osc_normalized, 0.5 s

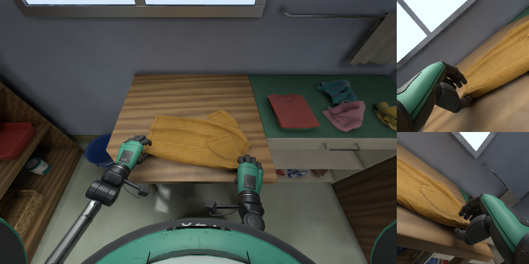R 323 -150 815, 55 -11 -83, 81 -17 56, 29, tips 15 25 124, 21 69 125, 4 69 125, -13 70 121, -28 72 109. L 399 202 813, 55 -11 -83, -81 17 -56, 29, tips 15 -25 124, 21 -69 125, 4 -69 125, -13 -70 122, -27 -72 109. Base. Head 0 52. Camera 100 0 1361, 57 0 -82, 0 -100 0

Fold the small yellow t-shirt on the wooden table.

[0.013, -0.046, 0.329, 0.034, 0.139, 0.000, 0.23, 0.000, -0.019, 0.000, 0.000, 0.024, 0.000, 0.000, 0.022, 0.000, 0.000, 0.019, 0.000, 0.000, 0.026, 0.000, -0.035, 0.047, 0.336, 0.022, 0.144, 0.000, 0.23, -0.001, 0.019, 0.000, 0.000, -0.025, -0.001, 0.000, -0.029, -0.002, 0.000, -0.021, 0.000, 0.000, -0.026, 0.000, 0.000, 0.000, 0.000, 0.000, 0.000]
